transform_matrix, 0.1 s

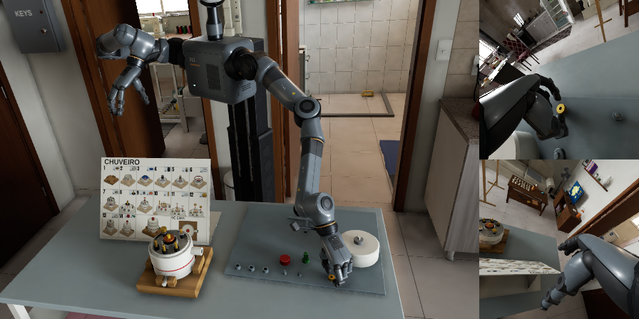R 505 24 1291, 0 0 -100, 100 0 0, 96, tips 17 -13 122, 29 106 123, 6 107 125, -18 107 121. L 406 763 855, 0 -1 -100, -41 -91 0, 16, tips 17 -24 108, 26 -69 109, 6 -44 75, -13 -40 66. Camera 1138 1142 1717, -63 -61 -48, -66 74 -8
right matrix: 0.000 1.000 0.000 0.505 1.000 0.000 -0.001 0.024 -0.001 0.000 -1.000 1.291; gripper: 0.096; thumb: 0.017 -0.013 0.122; index: 0.029 0.106 0.123; middle: 0.006 0.107 0.125; ring: -0.018 0.107 0.121
left matrix: 0.913 -0.407 0.001 0.406 -0.407 -0.913 -0.005 0.763 0.003 0.004 -1.000 0.855; gripper: 0.016; thumb: 0.017 -0.024 0.108; index: 0.026 -0.069 0.109; middle: 0.006 -0.044 0.075; ring: -0.013 -0.040 0.066

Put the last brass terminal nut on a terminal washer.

right matrix: -0.001 1.000 0.000 0.505 1.000 0.001 0.000 0.024 0.000 0.000 -1.000 1.291
left matrix: 0.913 -0.407 0.002 0.406 -0.407 -0.913 -0.003 0.763 0.003 0.002 -1.000 0.847; thumb: 0.017 -0.025 0.108; index: 0.026 -0.068 0.109; ring: -0.013 -0.041 0.066
